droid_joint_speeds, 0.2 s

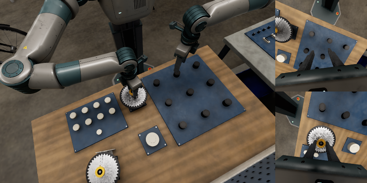R joints 86 36 -96 125 -98 85 -15, 478 -134 144, 0 0 -100, 97 24 0, 40. L joints 97 37 -99 130 -89 82 -52, 454 136 203, 0 0 -100, -58 82 0, 61. Torso joints 810. Base. Camera 797 -178 799, -42 9 -90, 33 94 -6

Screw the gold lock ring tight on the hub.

[-0.11, 0.01, 0.13, 0.00, -0.03, 0.10, 2.00, 0.76, 0.00, 0.00, 0.00, 0.00, -0.01, 0.00, 0.00, 0.52, 0.002, 0.000, 0.000, 0.00]
